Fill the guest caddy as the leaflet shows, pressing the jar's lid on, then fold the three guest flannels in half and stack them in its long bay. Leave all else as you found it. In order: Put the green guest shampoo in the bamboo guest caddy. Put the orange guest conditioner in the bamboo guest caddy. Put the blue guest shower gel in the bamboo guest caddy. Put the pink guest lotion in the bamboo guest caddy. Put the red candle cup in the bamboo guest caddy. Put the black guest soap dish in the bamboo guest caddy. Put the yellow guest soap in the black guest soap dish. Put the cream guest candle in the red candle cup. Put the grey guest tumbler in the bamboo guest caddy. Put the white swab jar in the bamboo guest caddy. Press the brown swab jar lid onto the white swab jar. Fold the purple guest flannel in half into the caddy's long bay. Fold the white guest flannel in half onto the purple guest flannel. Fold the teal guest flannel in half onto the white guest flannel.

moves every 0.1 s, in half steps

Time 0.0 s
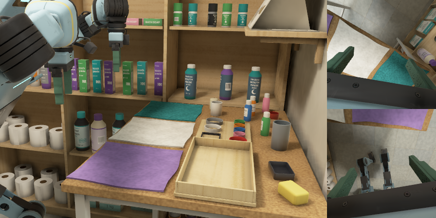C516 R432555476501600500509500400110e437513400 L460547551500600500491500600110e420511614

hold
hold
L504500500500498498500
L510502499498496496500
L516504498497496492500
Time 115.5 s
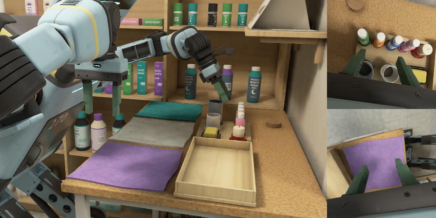C516 R466554439500600500403500522056e443521368 L561569536551584484472499404071e497528611

L586498556491510475500
L588500555491510475504
L590506549494510483500
L591514540498512490503
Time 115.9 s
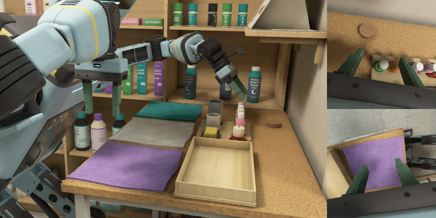C516 R466554439500600500403500522056e443521368 L580570547561576476464499407078e494534616

L591526532501512497500e522510477
L589536523502512505500
L585548514506512513500
L579558504507510516500
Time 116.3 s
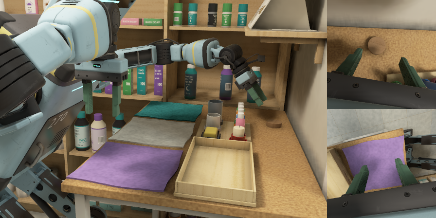C516 R466554439500600500403500522056e443521368 L598578552554580473456500410078e501537608

L563558494507506516500
L543552487508504514503
L525538487507502510500
L516526491505500506500
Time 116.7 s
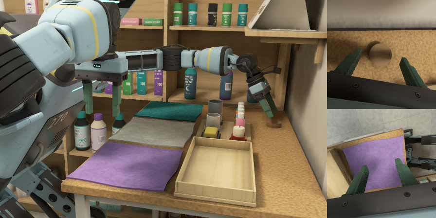C516 R466554439500600500403500522056e443521368 L607588550545586476453500412081e510541592

L509512496502500504500
hold
hold
hold
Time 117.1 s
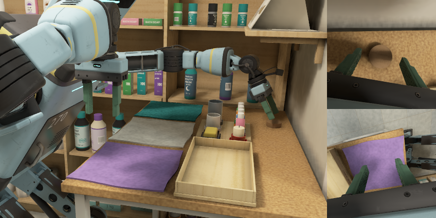C516 R466554439500600500403500522056e443521368 L607589550544587476453500412081e511541589

L502506499500500500497
L504512498500500500495
L505522496
L507528497502498499500
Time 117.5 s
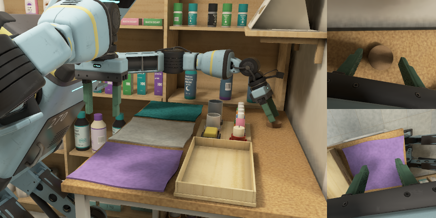C516 R466554439500600500403500522056e443521368 L608592549544587476453500411076e511543588

L509528496
L507524497
L504516498
L502510499500500500497
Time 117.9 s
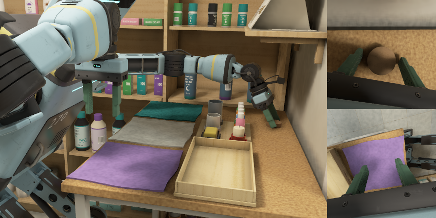C516 R466554439500600500403500522056e443521368 L610597549544587477454500411076e512545586

L502504499500500500497
hold
hold
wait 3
L500500500500500500460
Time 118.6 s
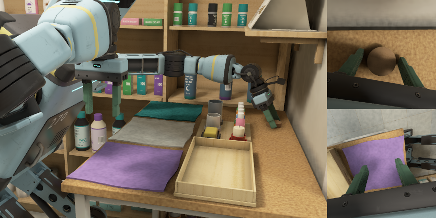C516 R466554439500600500403500522056e443521368 L610597549544587477454500411073e512545585

L500500500500500500460
L500500500500500500460
L500500500500500500490
L500500500500500500490
L500500500500500500490
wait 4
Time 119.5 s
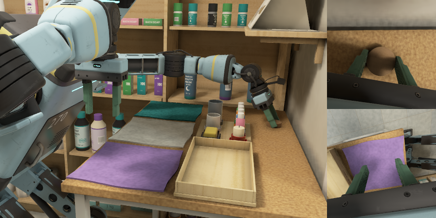C516 R466554439500600500403500522056e443521368 L610597549544587477454500411055e512545585

L495484502499500498500
L490464507498500496500
L483438510498502495500
L470424511495502494500
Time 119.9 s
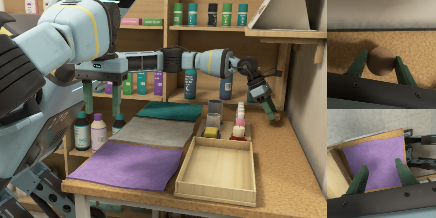C516 R466554439500600500403500522056e443521368 L607588550547585476453501411055e510542591

L451420513493498490500
L436428513492494488500e451462590
L424438508493494490500e448466580
L416448498494492492500e452480568
